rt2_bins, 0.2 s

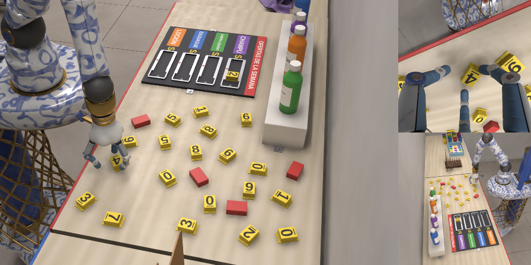R 323 -149 32, -1 0 -100, 77 63 0, 61, tips 0 -39 147, 34 19 147, -33 19 147. Base. Camera 758 -943 945, -17 71 -68, 97 22 0

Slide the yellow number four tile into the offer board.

0 128 128 125 128 128 128 146 128 128 128 128 128 128 128 128 128 128 128 128
